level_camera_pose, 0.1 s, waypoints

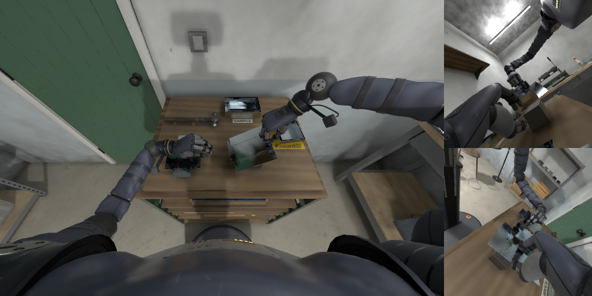R 180 441 334, 5 100 1, -98 5 -18, 0, tips 17 40 122, 25 52 125, 6 52 125, -10 43 55, -22 42 51. L -59 516 324, 86 52 0, -52 86 0, 25, tips 15 -27 124, 24 -67 126, 6 -66 125, -10 -41 66, -22 -39 59. Base. Head 0 56. Camera 615, 0 83 56, 100 0 0
R545610334505600501402505482000t500500500i500500500m500500500r500500500l500500500 L485629331586552500448586500025t500500500i500500500m500500500r500500500l500500500 B500500500 E500500

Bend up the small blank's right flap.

R541608340504600502414505450000t503532481i494482491m499482488r500499500 L485629331585552500448585500025t499501499m500501500r500500499 B500500499 E504496
